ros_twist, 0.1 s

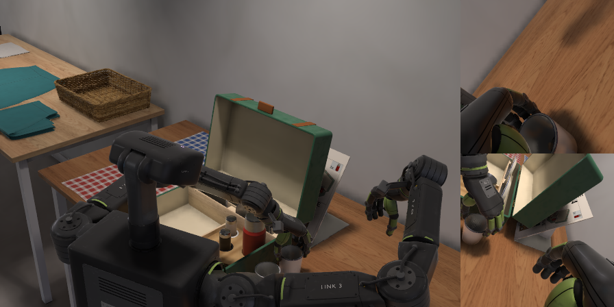R 441 -415 241, 0 1 -100, 65 76 1, 56, tips 15 11 124, 21 82 125, 4 82 126, -13 83 122, -28 84 109. L 415 -197 84, 1 1 -100, -71 70 0, 59, tips 16 -11 124, 22 -84 126, 4 -85 126, -13 -79 121, -27 -80 109. Base. Camera -748 -580 1021, 80 39 -46, 45 -89 1

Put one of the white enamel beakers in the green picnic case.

right_twist: {linear: {x: 0.000, y: 0.000, z: 0.000}, angular: {x: 0.00, y: 0.00, z: 0.00}}
right_gripper: {position: 0.056}
right_thumb: {thumb_x: 0.000, thumb_y: 0.000, thumb_z: 0.000}
right_index: {index_x: 0.000, index_y: 0.000, index_z: 0.000}
right_middle: {middle_x: 0.000, middle_y: 0.000, middle_z: 0.000}
right_ring: {ring_x: 0.000, ring_y: 0.000, ring_z: 0.000}
right_little: {little_x: 0.000, little_y: 0.000, little_z: 0.000}
left_twist: {linear: {x: -0.001, y: -0.002, z: 0.033}, angular: {x: 0.00, y: 0.00, z: 0.00}}
left_gripper: {position: 0.044}
left_thumb: {thumb_x: 0.000, thumb_y: 0.000, thumb_z: 0.000}
left_index: {index_x: 0.000, index_y: 0.000, index_z: 0.000}
left_middle: {middle_x: 0.000, middle_y: 0.000, middle_z: 0.000}
left_ring: {ring_x: 0.000, ring_y: 0.000, ring_z: 0.000}
left_little: {little_x: 0.000, little_y: 0.000, little_z: 0.000}
cmd_vel: {linear: {x: 0.000, y: 0.000}, angular: {z: 0.00}}
